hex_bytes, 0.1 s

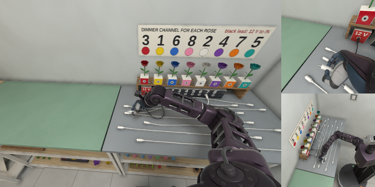R -46 476 353, -58 72 -38, -9 41 91, 1, tips 15 29 89, 17 47 91, 5 37 53, -9 36 47, -18 35 42. Base. Camera 542, 0 68 73, 100 0 0

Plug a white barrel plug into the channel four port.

72676078C7DE7F086DFFF7F98117F4800800800800800800800800800800800800800800800
